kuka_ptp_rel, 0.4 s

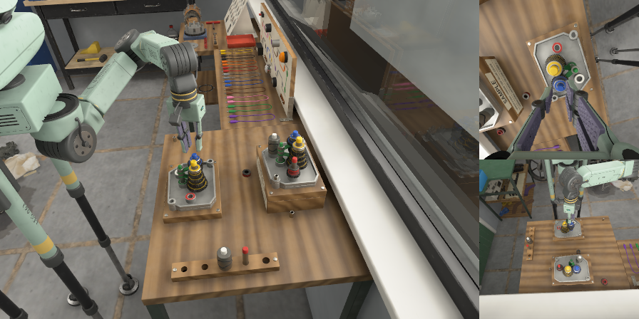R joints -63 107 63 126 60 100 43, 557 -29 177, 0 0 -100, -93 38 0, 23. Torso joints 618. Base. Camera 602 -745 708, 9 76 -65, 99 -15 -3

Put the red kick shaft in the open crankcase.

PTP_REL {A1 12.50, A2 4.78, A3 5.51, A4 -6.36, A5 0.30, A6 -3.82, A7 -9.86}
